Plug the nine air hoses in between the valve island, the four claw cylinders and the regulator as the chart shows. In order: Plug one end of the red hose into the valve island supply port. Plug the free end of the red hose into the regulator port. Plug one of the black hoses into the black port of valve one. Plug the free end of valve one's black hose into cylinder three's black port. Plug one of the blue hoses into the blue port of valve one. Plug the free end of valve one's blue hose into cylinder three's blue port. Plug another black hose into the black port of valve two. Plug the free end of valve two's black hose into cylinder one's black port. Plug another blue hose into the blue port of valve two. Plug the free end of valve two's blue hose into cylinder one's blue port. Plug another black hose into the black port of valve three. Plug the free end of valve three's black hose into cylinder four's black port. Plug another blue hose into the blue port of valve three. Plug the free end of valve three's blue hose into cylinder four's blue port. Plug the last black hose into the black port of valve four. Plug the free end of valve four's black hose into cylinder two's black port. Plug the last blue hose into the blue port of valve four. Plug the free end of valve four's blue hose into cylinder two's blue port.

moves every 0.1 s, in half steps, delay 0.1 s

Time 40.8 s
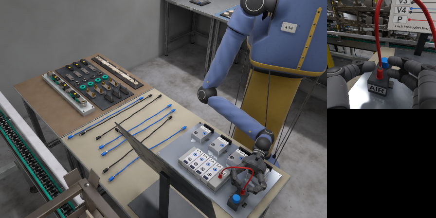C541 R587751413448513416415499552023t500477658i515522660m485522660e568745573

R529490547e533518549
R523484560502488504500e494508576
R507478566504476508500
R481476568506468508500e382456602
R461476563508464506500e374442617
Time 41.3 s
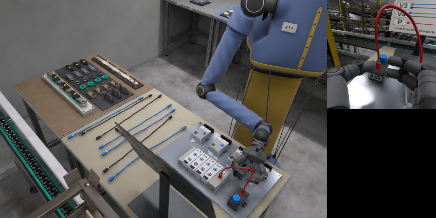C541 R591748427458514410409495542023t500477658i515522660m485522660e558742593

R457476553508466506500e370428599
R459478543506470504500e365414567
R459482537508474504500e363402549
R455486535510474504500
R451486533510474504500
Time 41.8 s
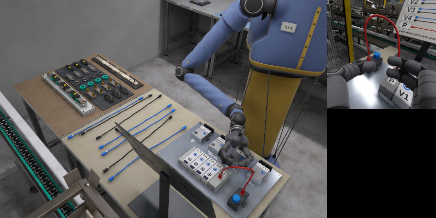C541 R580743440482520404402488515023t500477658i515522660m485522660e525721612

R449484533508474502500
R447486531510474502500
R447488531512474504500
R445490531514474506500
R439490531514472506500e412352516
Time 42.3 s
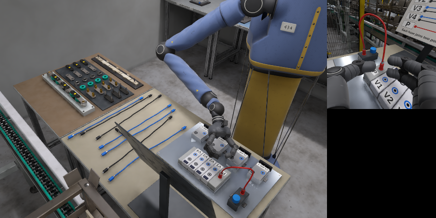C541 R567741448501528404401485494023t500477658i515522660m485522660e502695618

R431490531516468506500
R423494532518466508500
R421494534520466508500
R421494532520466510500
R421496528520466512500
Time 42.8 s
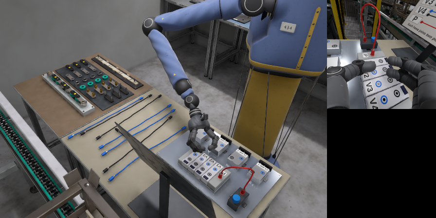C541 R547740458527544414410481462023t500477658i515522660m485522660e483653623

R421496526520466512500
R421496526520468512500
R421498524518468514500
R422500522518468516500
R422500520518468516500
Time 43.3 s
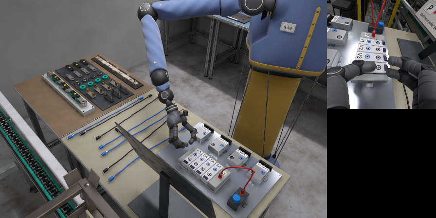C541 R526741466544561434428479433023t500477658i515522660m485522660e479640621

R424500520518468516500
R426500520516468518500
R426502518516468520500
R426502518516468520500
R428502519514470520500
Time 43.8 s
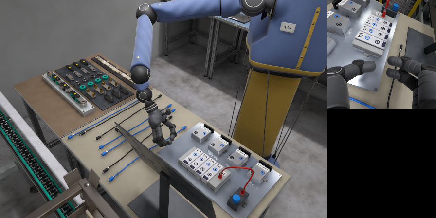C541 R507743472549575455452480415023t500477658i515522660m485522660e478642614

R428502517514470522500e497514436
R428502519514468522500e497510432
R430502517512468522500
R428504519510468524500
R428502519510468524500
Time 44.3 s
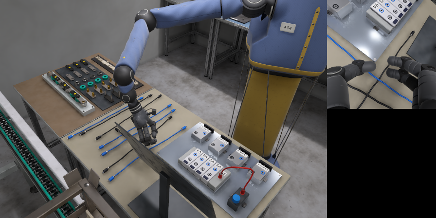C541 R485745478542588478485483403023t500477658i515522660m485522660e478645598

R428502521508468524500
R430504521506468524500e497486452
R426502520506470524500e495470456
R424500520504470524500e495466464
R424502522502468524500e495464472
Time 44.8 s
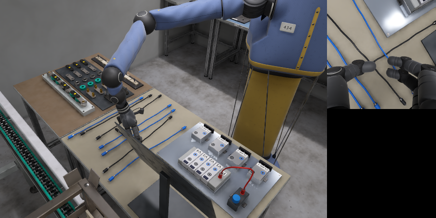C541 R464748484528596493518488402023t500477658i515522660m485522660e476639589

R421500524500468524500e494460482
R419498526500468524500e496466488
R415498528498468524500e496480494
R411498528496468522500
R407498532496466520500
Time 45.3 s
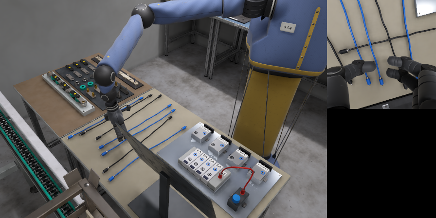C541 R441750491509600498548494413023t500477658i515522660m485522660e475631589

R403498532496466520500
R405498532496470518500
R409498530496472514500
R423500524498478510500
R444500517498486508500
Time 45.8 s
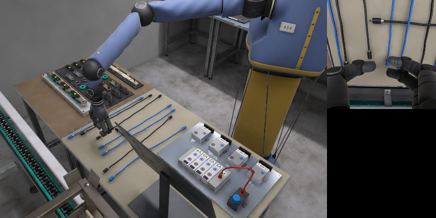C541 R416751499498600495572498431023t500477658i515522660m485522660e475631590

R470498509
R490494504
hold
R502494502500500502500
R504498502
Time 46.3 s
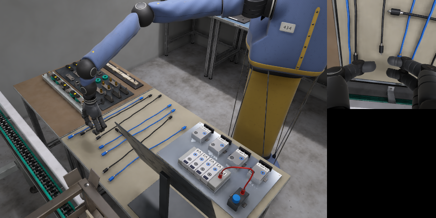C541 R410751501495600494575500434023t500477658i515522660m485522660e475631590

R510512508
R516530518
R519546526500498500500
R521554528e502516502
R518554522
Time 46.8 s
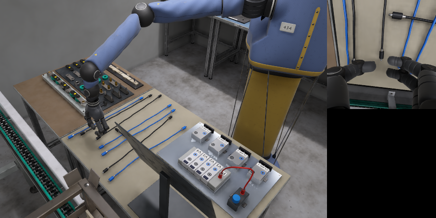C541 R413760505495600495576500435023t500477658i515522660m485522660e475633593

R514548514
R510538506
R504528502
R502512502500500502500
hold
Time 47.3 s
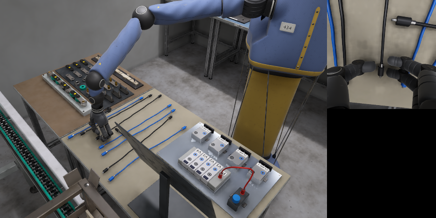C541 R414771507495600495576500435023t500477658i515522660m485522660e476636592

hold
hold
R502498502
hold
Rt500505501i500496501m500495500
hold
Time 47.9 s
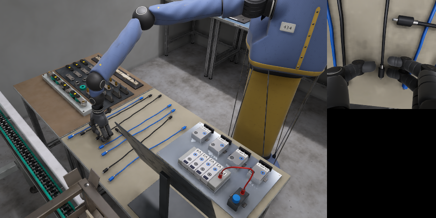C541 R414772507495600495576501435022t500477658i515522660m485522660e476636592

Ri500496501m500495500
Rt500504500i500495500m500495500
Ri500495500m500495500
Rt500503500i500495501m500495500
Rt500499500i500496501m500500499
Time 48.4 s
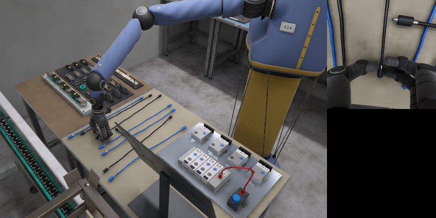C541 R414772507495600495576501435009t500483659i515515660m485514661e476636592

Ri500495500
Ri500495500m500501499
Ri500495500
Ri500495500
Ri500495500
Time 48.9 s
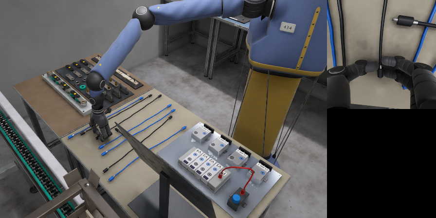C541 R414772507495600495576501435007t500482659i515508660m485515660e476636592

Ri500495500
Rt500504498i500498499m500498499
Rt500512493i500493495m500492496
Rt500519489i500487492m500486493
Rt500520487i500485490m500484491
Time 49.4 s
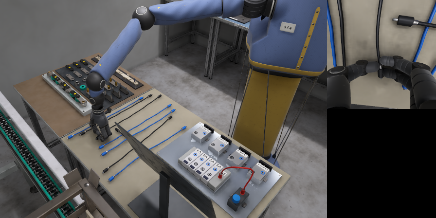C541 R414772507495600495576501435002t500485658i515505659m485514659e476636592

Rt500519488i500485491
Rt500516490i500487492m500486493
Rt500513492i500489494m500488495
hold
hold
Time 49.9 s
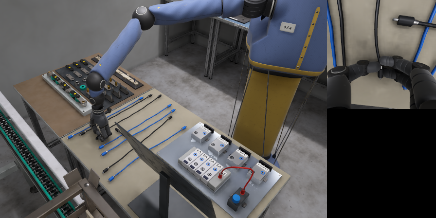C541 R414772507494600495576501435001t500486658i515505659m485513659e476636592

hold
R502494502
hold
Rt500513493i500489494m500489495
Rt500510495i500492496m500491496
Rt500509495m500492497
R504492500t500511494i500491495m500491496
R504470500t500510494i500492495
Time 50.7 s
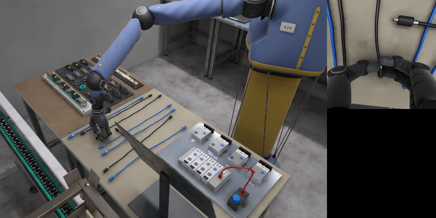C541 R414771507494600495576501435001t500486659i515505660m485514660e476636592

R504442500
R510424500498506496500
R520418494498514492500t500511494i500491495
R544424487500524488500t500513493i500490494m500489495
R569434473500530484500t500515491i500488493m500487493
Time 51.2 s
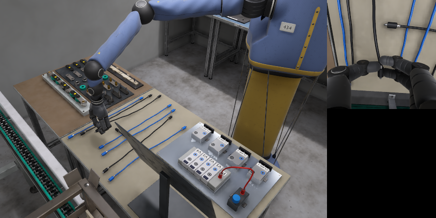C541 R419753505499600494568496427001t500486659i515505660m485514660e475630598

R583444470502530482500t500516489i500486491m500485492e498490484
R589448468502528482500t500518488i500485490m500484491
R591452464502528480500t500520486i500483489m500482490
R593456464504528478500
R595460462504526478500
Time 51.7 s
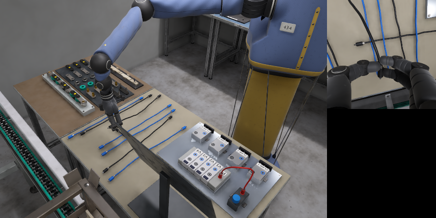C541 R443740496513599494544489411000t500486659i515505660m485513660e475627598

R595464460502526476500
R595468458502526476500
R595470458503526474500e501500474
R597474456503526474500e499496470
R597476454503524474500e502504476
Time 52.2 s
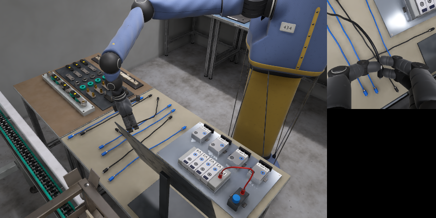C541 R468732484531594490518484403000t500486659i515505660m485513660e475627594

R597482456501524472500e500510480
R595486456501524470500
R593488454501524470500
R595492452499524468500
R593496452499524468500
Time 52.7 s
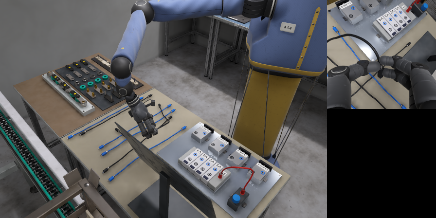C541 R494729471552584482492484402000t500486659i515505660m485513660e475630591

R593498452499522468500
R591504452497520466500
R591508452497520466500e506534494
R589512452497520466500e506538492
R589516452495518464500
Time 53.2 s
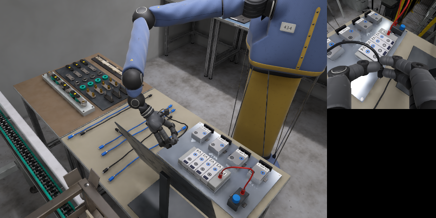C541 R519730457569565470469489405000t500486659i515505660m485513660e476639589

R587520452495516464500
R587524452495514464500
R587530454493512462500
R587536454493512462500
R583538458493508464500e531586473
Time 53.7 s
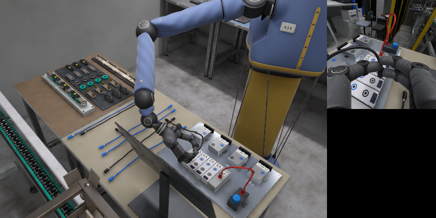C541 R542737443583538459457498410000t500486659i515505660m485513660e481658584

R579540464493506466500
R563536471495504472500
R548530481494502478500
R528516491496502488500t500519487i500484490m500484491
Rt500518489i500486491m500485492
